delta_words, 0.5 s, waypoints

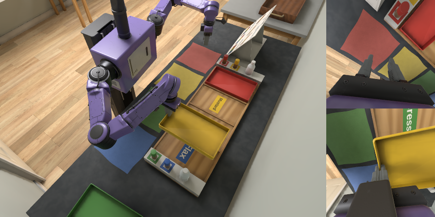R 9 808 521, -1 100 -1, 82 1 -57, 3. L 258 809 1077, 0 100 0, -12 0 -99, 44. Base. Camera 1800, -2 83 56, 100 3 0

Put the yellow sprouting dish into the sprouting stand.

R right 125 down 55 away 169 tipright 1 close 3 L right 0 tipaway 0 B500500500
